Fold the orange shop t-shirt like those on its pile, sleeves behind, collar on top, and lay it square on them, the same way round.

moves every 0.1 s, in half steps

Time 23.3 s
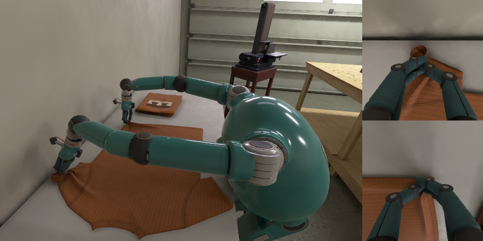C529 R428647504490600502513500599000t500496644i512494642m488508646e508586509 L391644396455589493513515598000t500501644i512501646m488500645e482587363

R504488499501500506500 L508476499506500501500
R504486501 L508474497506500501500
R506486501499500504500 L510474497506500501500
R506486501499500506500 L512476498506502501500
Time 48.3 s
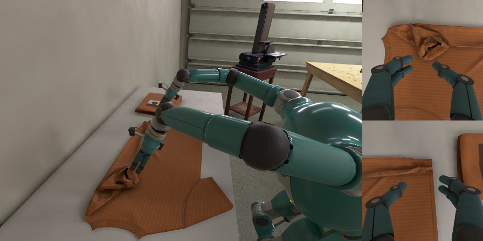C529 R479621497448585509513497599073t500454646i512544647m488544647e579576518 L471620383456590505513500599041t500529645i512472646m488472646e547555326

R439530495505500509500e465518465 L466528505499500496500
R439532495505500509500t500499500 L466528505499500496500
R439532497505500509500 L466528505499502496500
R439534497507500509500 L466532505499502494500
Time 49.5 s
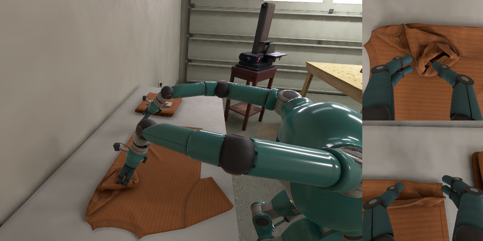C529 R455637496439578515514492599080t500451646i512548647m488548647e564588499 L459637385461592505514500599041t500529645i512472646m488472646e540570338

R492522501 L500526500
R492518501 L498522500
R494516501 L498518500
R496508501 L500510500
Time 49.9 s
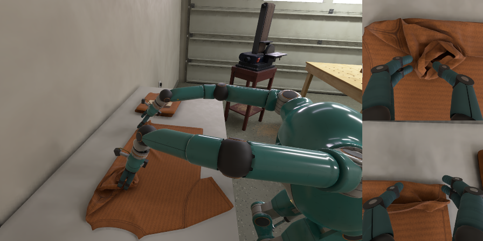C529 R453643496439578515514492599080t500451646i512548647m488548647e563591496 L459643385461592505514500599041t500529645i512472646m488472646e540573338

hold
hold
hold
R502502500 Lt500496500i500503500m500504500
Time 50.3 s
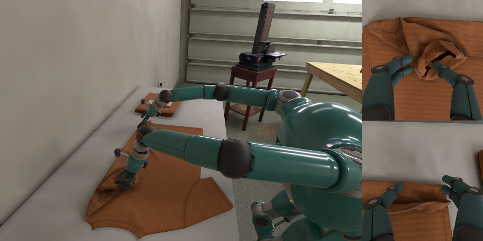C529 R452643496439578515514492599080t500451646i512548647m488548647e562591496 L459643385461592505514500599040t500529645i512472646m488472646e540573338

R502504498 Li500504500
R502504500 Lt500495500m500504500
R502504498 Lt500496500i500504500m500504500
R504504499 Lt500496500i500504500m500504500
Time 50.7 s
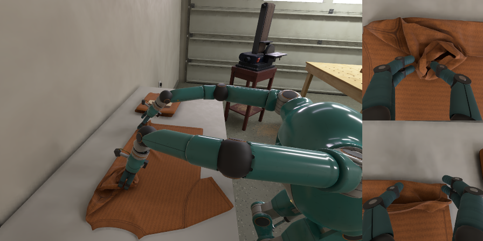C529 R453644495439578515514492599080t500451646i512548647m488548647e563591496 L459643385461592505514500599030t500524645i512476646m488477646e540573338

R504504499 Lt500496500i500504500m500504500
R502504500 Lt500496500i500504500m500504500
R502504498 Lt500496500i500504500m500504500
R502504498 Lt500496500i500504500m500504500
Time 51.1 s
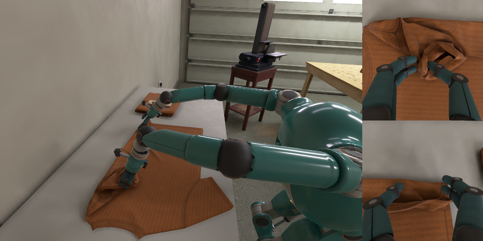C529 R453644495439578515514492599080t500451646i512548647m488548647e563592497 L459643385461592505514500599022t500520645i512480646m488481646e540573338

R504502499 Lt500496500i500504500m500504500
R504502499 Lt500496500i500504500m500504500
R502504500 Lt500496500i500504500m500504500
R502504498498498500500 Lt500496500i500504500m500504500
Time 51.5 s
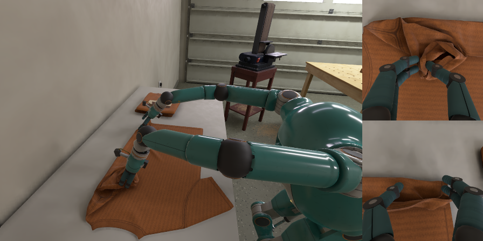C529 R454645495439578515514492599080t500451646i512548647m488548647e564592498 L459643385461592505514500599012t500514645i512485646m488485646e540573338

R502504498 Lt500496500i500504500m500504500
R502502500 Lt500496500i500504500m500504500
R502502500 Lt500496500i500504500m500504500
R502502500 Lt500496500i500504500m500504500
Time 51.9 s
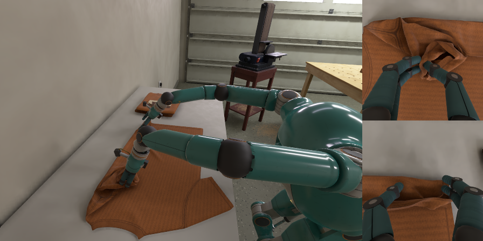C529 R455646495438578514513493599080t500451646i512548647m488548647e564592499 L459643385461592505514500599004t500510645i512489646m488490646e540573338

Lt500496500i500504500m500505500
Lt500496500i500504500m500505500
Lt500495500i500504500m500505500
Lt500495500i500505500m500505500
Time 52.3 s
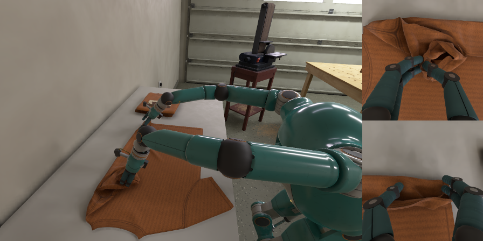C529 R455646495438578514513493599080t500451646i512548647m488548647e564592499 L459643385461592505514500599000t500507646i512492647m488493647e540573338

R504500499 L504500497501500504500t500494500i500505500m500506500
R512502498 L510498497501500508500t500498499i500506499m500507499
R516504498 L515496494501500510500t500495498i500504499m500505498
R516504498 L517496493501500510500t500483491i500513494m500514493
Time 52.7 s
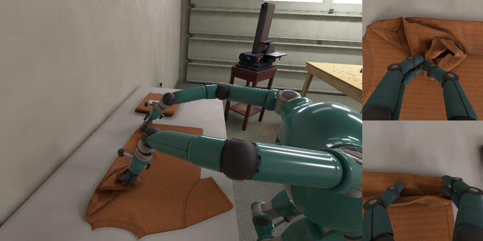C529 R457646495438578514513493599080t500451646i512548647m488548647e566592501 L461643384456589506514500599000t500508647i512494648m488495648e541570334

R516504498502500500500 L517498493501500510500t500473484i500520489m500521488e509472480
R516504498 L515498494501500510500t500468479i500524486m500525485e509476480
R516502498 L515496492502500512500m500525486e507480481
R514502498 L517498491502500512500t500469480
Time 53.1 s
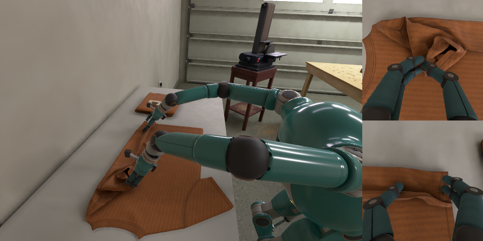C529 R460647494438577515513492599080t500451646i512548647m488548647e568591505 L464642383449586507514500599000t500506646i512495647m488495647e543565329

R516504498 L517498493501500510500
R514502498500502500500 L516498496501500510500
R516502498 L515498494501500510500
R516502498 L517498493501500510500
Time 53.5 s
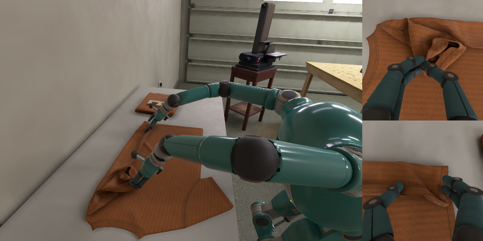C529 R464647494439577515514492599080t500451646i512548647m488548647e570591508 L468641381443582508513500599000t500506646i512496647m488495647e545562325

R518500499 L517500493501500510500
R518500497 L516504496501500510500
R518500497 L515506494501500510500
R518502497 L515508494501500510500
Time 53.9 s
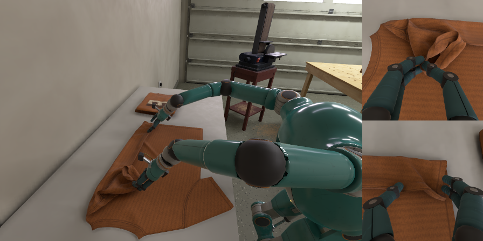C529 R467647493439577515514492599080t500451646i512548647m488548647e572590511 L471642380436577509513500599000t500506646i512496647m488495647e546561321

R518502495 L515510494501500510500
R516500498 L515508494501500510500
R516500498 L515506494501500508500e503500492
R518502497 L516506496501500508500
